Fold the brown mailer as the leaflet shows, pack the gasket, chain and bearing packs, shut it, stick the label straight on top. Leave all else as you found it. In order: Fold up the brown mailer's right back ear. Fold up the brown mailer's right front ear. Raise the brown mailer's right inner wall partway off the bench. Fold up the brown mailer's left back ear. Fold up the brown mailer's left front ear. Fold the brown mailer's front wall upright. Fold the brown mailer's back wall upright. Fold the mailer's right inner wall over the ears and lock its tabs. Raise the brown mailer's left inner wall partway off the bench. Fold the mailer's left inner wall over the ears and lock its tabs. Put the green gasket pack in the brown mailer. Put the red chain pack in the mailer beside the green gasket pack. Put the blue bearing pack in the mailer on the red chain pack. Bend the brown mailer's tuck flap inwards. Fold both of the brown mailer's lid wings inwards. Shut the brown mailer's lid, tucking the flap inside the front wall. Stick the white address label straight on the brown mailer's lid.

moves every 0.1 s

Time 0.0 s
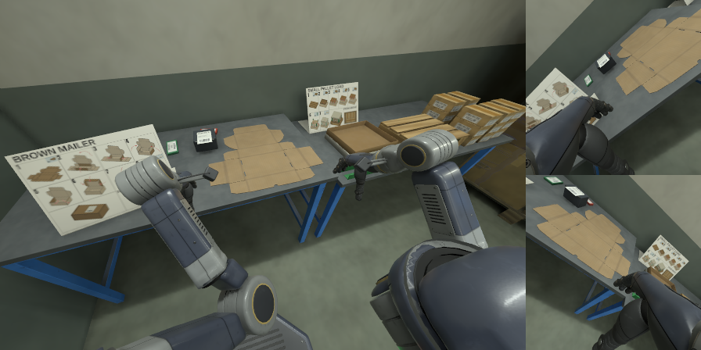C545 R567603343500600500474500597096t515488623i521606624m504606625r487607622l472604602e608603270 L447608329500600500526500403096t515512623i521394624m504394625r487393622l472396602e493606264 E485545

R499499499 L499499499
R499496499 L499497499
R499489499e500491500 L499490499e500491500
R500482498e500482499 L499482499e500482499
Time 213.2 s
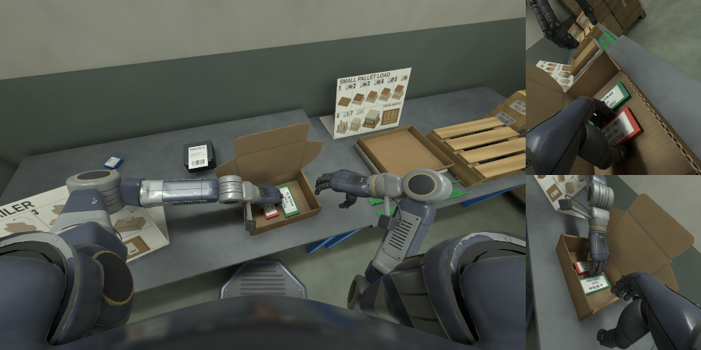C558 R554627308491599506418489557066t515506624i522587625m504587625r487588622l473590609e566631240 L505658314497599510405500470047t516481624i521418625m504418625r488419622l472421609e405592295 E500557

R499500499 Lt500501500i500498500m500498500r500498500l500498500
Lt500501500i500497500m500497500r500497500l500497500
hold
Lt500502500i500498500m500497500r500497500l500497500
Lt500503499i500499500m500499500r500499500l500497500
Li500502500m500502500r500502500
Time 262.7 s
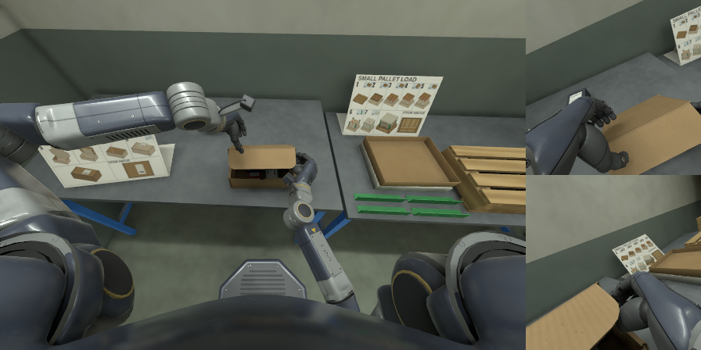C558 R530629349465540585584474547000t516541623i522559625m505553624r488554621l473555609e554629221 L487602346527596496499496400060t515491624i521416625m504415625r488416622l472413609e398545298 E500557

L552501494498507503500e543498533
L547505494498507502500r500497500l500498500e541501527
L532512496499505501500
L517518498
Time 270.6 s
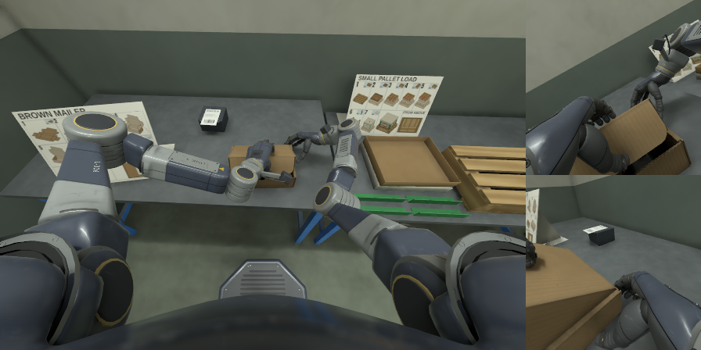C558 R533648371445577467448500586077t515501625i521593626m504593626r487593622l473591608e550610296 L507627345526589537491541409065t515494624i521413625m504413625r487412622l472412610e418567311 E500557

L500515513497499501500m500499500
L500515511494499501500
L499514508491500501500m500500501
L499512505487500501500t499497501
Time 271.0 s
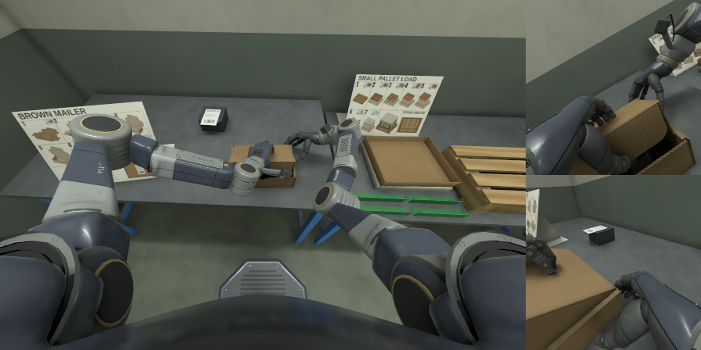C558 R532648371445577467448500586077t515501625i521593626m504593626r487593622l473591608e550610296 L507632349524592532491535407070t515497624i521413625m504411625r487412622l472412610e419567311 E500557

L499510500486499501500t499494501r500501500
L500508493487499501500t500493501i500503501m499502501r500500499l500503500e501491502
L500507491490500500500t500491500m499502500l500503500e503491502
L500505493494500500500i500503500r500501500l500502499e501496501
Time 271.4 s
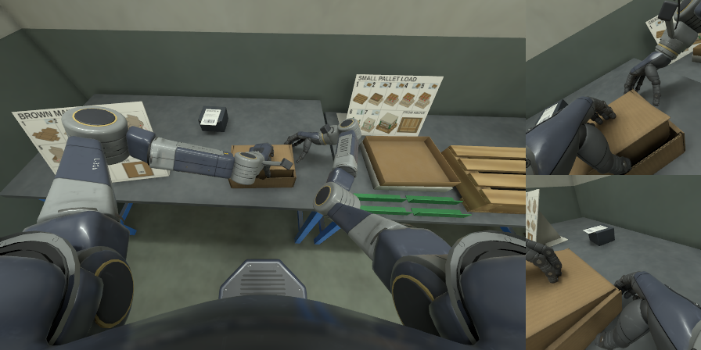C558 R532648372445577467448500586077t515501625i521593626m504593626r487593622l473591608e550610296 L507635347523596516491518402074t515499624i521414626m504405625r488409621l473417611e419563312 E500557

Ll499498498
Lr500502501l499497498
hold
hold
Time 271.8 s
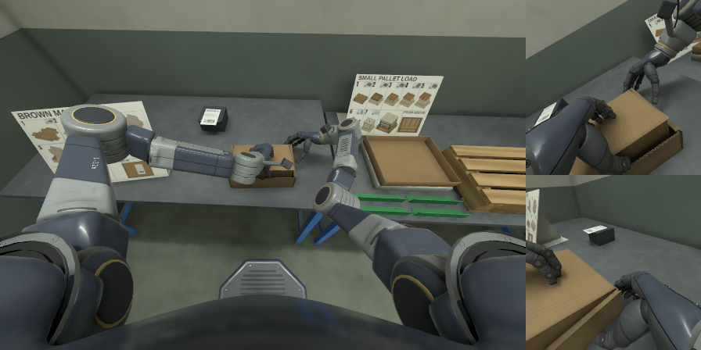C558 R532648371445577467448500586077t515501625i521593626m504593626r487593622l473591608e550610296 L507635347523596515491517402074t515498624i521414625m504404625r488407621l472415609e420563312 E500557

hold
L500507491494500499500r500501500
L501510486492501498500
L501511487
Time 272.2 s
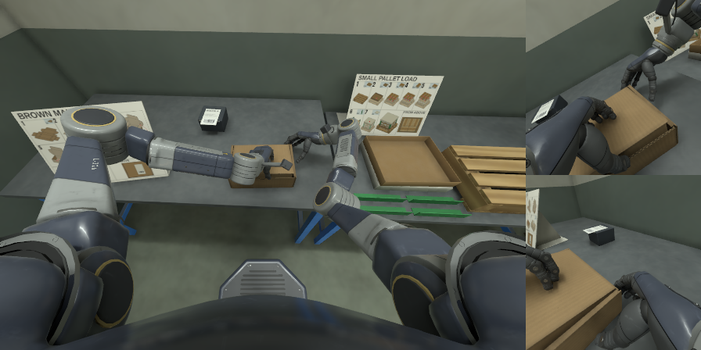C558 R532648371445577467448500586077t515501625i521593626m504593626r487593622l473591608e550610295 L507637344524597510491513401069t515494624i521416625m504404625r488407621l472415609e419564312 E500557

L500511492498500498500m500507500
L500511495500500498500t500498500i500499500m500507500r500501500l500495500
L499511495501500499500t500499500i500501500l500502500
L500508497501500499500t500499500
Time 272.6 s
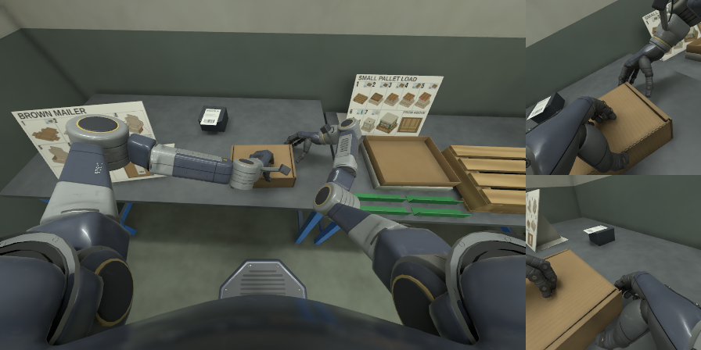C558 R532648371445577467448500586078t515501625i521593626m504593626r487593622l473591608e550610296 L508640343526596512491515402065t515491624i521416625m504407624r488407621l472413609e418568311 E500557

L500507497
Lt500500501
hold
R501498501 L500505497i500499500m500505501
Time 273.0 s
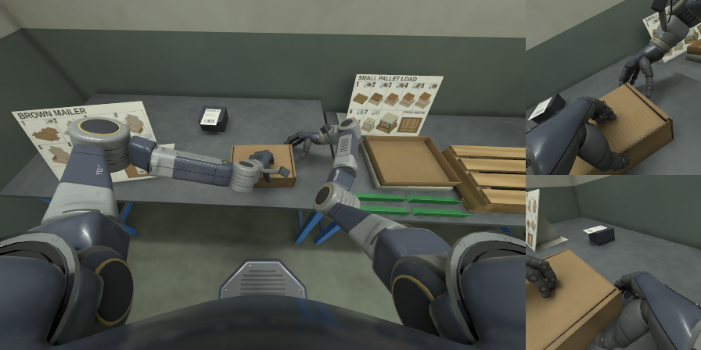C558 R533648372445577467448500586078t515501625i521593626m504593626r487593622l473591608e550610296 L508640343526596514491517402065t515493625i521417625m504407624r488407621l472417609e418569311 E500557

R509492508 L500497497t500498499i500501500r500502501e501493501
R517485515 L500487497t500497499e500484502
R524479513 L498472500i500498500l500493500
R526478506t500501500i500499500m500499500r500499500l499503499 L494464502t500501500i500498500m500504500r500504500l500496500
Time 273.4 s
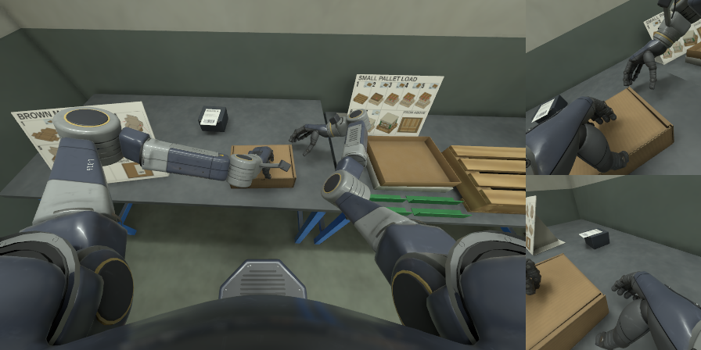C558 R541641376445576467448500586077t515501625i521593626m504593626r487593622l473591608e555604301 L507632343526596511491514401060t515490624i521416625m504412625r488409622l472412609e417563310 E500557

R521480500503498499500t500504500 L490471503502500501500t500501500r500506500
R513484495505495498500t500502500m500497500r500498500l500501500 L487483505505499502500t500498500i500503500m500504500r500503500l500504500e492486497
R507489493506494497500t500502500m500499500r500498500 L484490508506499502500t500497500i500502500m499500500r500506500l500503500
R503492493506493496500t500503500i500498500m500499500r500496500l500497501 L483493510506499502500t500495500i500503500m499500500r500507500l500505500
